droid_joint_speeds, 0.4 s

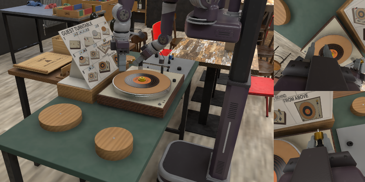R joints -53 50 55 71 56 -43 -4, 414 68 100, 71 0 -70, 0 -100 0, 28. L joints 40 30 31 99 2 19 -8, 342 423 211, 1 0 -100, 56 -83 1, 32. Torso joints 883. Base. Camera -89 1332 608, 33 -83 -46, -93 -38 2

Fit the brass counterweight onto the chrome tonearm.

[0.00, 0.00, 0.00, 0.00, 0.00, 0.00, 0.00, 0.80, 0.00, 0.00, 0.00, 0.00, 0.00, 0.00, 0.01, 0.66, 0.000, 0.000, 0.000, 0.000]
